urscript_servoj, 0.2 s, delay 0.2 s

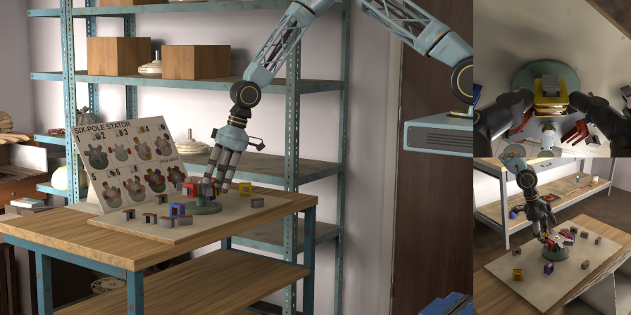R joints -10 49 24 102 -32 19 -68, 702 370 958, 18 22 -96, -52 85 10, 38, tips 0 -32 176, 30 100 175, 0 29 178, -30 95 176. Torso joints 635. Camera -572 1931 1385, 60 -78 -17, -79 -61 0
servoj([-0.1746, 0.8469, 0.4125, 1.7844, -0.5562, 0.3372, -1.1788])
rq_move(191)
set_thumb([0.000, -0.032, 0.176])
set_index([0.030, 0.100, 0.175])
set_middle([0.000, 0.029, 0.178])
set_ring([-0.030, 0.095, 0.176])
set_torso([0.635])

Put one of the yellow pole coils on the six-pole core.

servoj([-0.1850, 0.7963, 0.3969, 1.8123, -0.5275, 0.3487, -1.1241])
rq_move(184)
set_thumb([0.000, -0.035, 0.175])
set_middle([0.000, 0.031, 0.178])
